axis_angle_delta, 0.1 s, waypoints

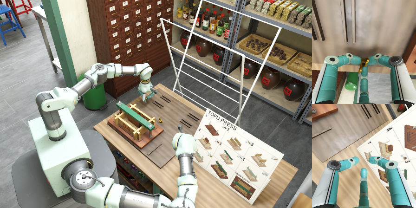R 572 -165 164, 45 34 -83, 67 -74 5, 29, tips 0 -22 146, 19 11 147, -19 11 147. L 622 376 38, 0 0 -100, -65 -76 0, 13, tips 0 14 132, 14 -8 133, -12 -6 132. Base. Camera 17 -775 1243, 37 62 -69, 86 -51 1

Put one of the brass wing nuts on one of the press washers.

right position: 0.0 -0.1 0.0; rotation: -0.39 -0.34 0.85 0.5; gripper: 2.9; index: 0.0 0.0 -0.1; middle: 0.0 0.0 0.0
left position: 0.0 0.0 0.4; rotation: -0.91 0.34 -0.25 0.3; gripper: 0.0; thumb: 0.0 -0.2 -0.1; index: -0.5 0.3 -0.3; middle: 0.3 0.1 -0.2
base: 0.0 0.0 0.0
